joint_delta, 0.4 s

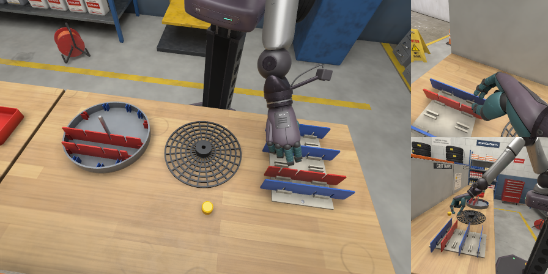R joints -50 53 -13 93 -37 -16 76, 509 445 142, -8 40 -91, 94 32 6, 16, tips 16 31 124, 24 62 125, 6 63 126, -10 40 66, -21 39 60. Torso joints 827. Base. Camera 893 352 630, -54 -22 -82, -45 89 5

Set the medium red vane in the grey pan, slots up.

R409588463409599528497501t500500500i500500500m500500500r500500500l500500500 B500500500
